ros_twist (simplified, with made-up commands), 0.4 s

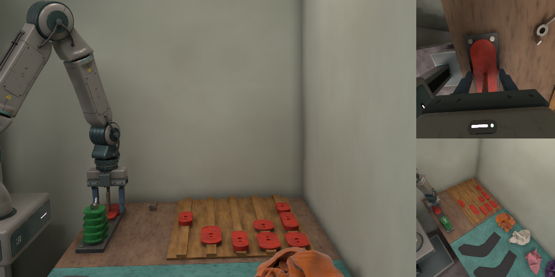R 340 217 32, 0 0 -100, 100 -2 0, 61. Base. Camera 648 -1321 478, -1 99 -16, 100 0 -3

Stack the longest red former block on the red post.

twist: {linear: {x: 0.001, y: -0.001, z: 0.061}, angular: {x: 0.00, y: 0.00, z: 0.00}}
gripper: {position: 0.061}
cmd_vel: {linear: {x: 0.000, y: 0.000}, angular: {z: 0.000}}
